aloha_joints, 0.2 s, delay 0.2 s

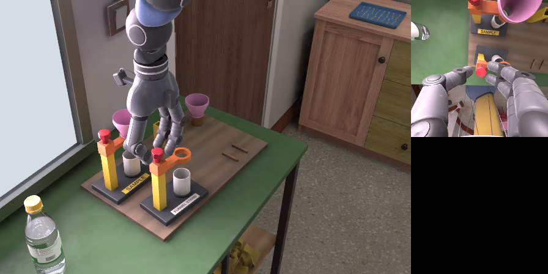R joints -32 140 22 120 -51 24 -82, 650 -380 192, 1 0 -100, -57 -82 -1, 28, tips 0 -25 176, 15 25 178, -15 25 178. Torso joints 608. Base. Camera 552 358 804, 0 -79 -62, -100 -1 2
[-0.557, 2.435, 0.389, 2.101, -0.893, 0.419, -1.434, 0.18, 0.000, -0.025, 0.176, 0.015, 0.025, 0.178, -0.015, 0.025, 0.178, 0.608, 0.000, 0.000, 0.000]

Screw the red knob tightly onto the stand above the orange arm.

[-0.565, 2.417, 0.413, 2.104, -0.923, 0.413, -2.118, 0.12, 0.000, -0.022, 0.175, 0.015, 0.021, 0.177, -0.015, 0.021, 0.177, 0.608, 0.000, 0.000, 0.000]
